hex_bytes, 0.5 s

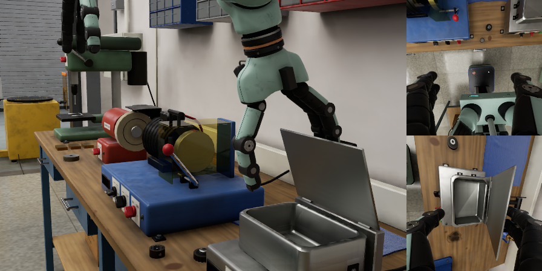R 142 160 691, 29 95 15, 84 -33 43, 130, tips 0 -76 176, 15 76 178, -15 76 178. L -243 -21 906, 0 100 0, 45 0 -89, 152, tips 0 92 177, 15 -91 178, -15 -91 178. Camera 433, 0 18 98, 100 -1 0

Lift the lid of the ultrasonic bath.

7FE9E681C8AB7F87F926E8008008008007F28068007F1805800800800800800800000800800800800800800800800800
